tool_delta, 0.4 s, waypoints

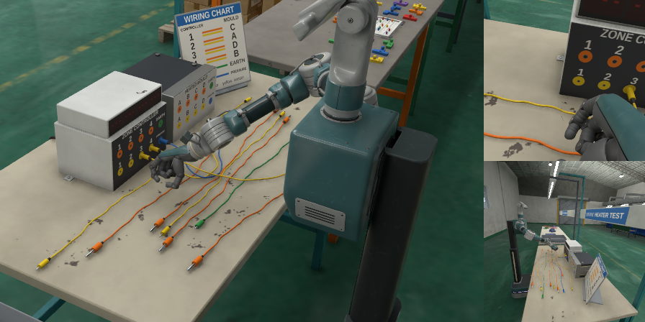R -148 1028 1498, -28 89 -36, -78 1 62, 13, tips 17 27 107, 18 67 108, 7 44 74, -10 40 66, -21 40 59. Base. Camera 1948, 4 53 85, 100 -7 0

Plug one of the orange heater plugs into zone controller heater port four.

R516465531520502463501t500500500m500500499r500500500l500500500 B500500500
